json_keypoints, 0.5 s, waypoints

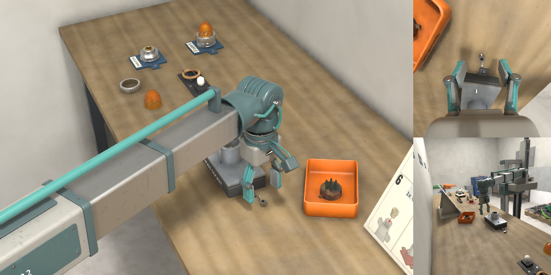R 400 -690 45, 0 0 -100, -24 97 0, 61. Base. Camera -614 -218 971, 77 -27 -57, -38 -92 -7
{"arm": {"points": [399.6, -689.9, 165.4, 409.6, -729.1, 45.4, 390.4, -650.9, 45.4]}, "base": [0.0, 0.0, 0.000]}

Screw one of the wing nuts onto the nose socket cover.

{"arm": {"points": [399.6, -690.2, 146.0, 404.9, -709.9, 26.1, 395.1, -670.5, 26.0]}, "base": [-0.1, 0.0, 0.000]}
